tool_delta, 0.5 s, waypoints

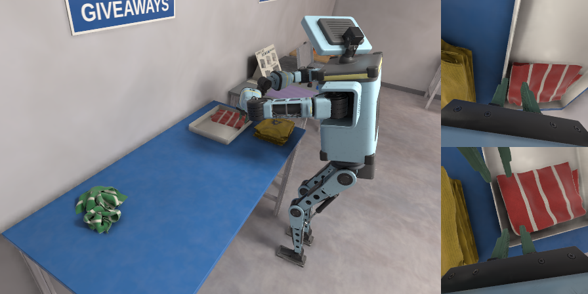R 262 823 1663, -32 94 -14, -85 -21 49, 23. L 208 822 1557, -4 94 33, -85 -21 49, 28. Base. Camera 1694, 4 56 83, 100 -8 0

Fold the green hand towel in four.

R501495480500500500506 L500497481500500500504 B500500500
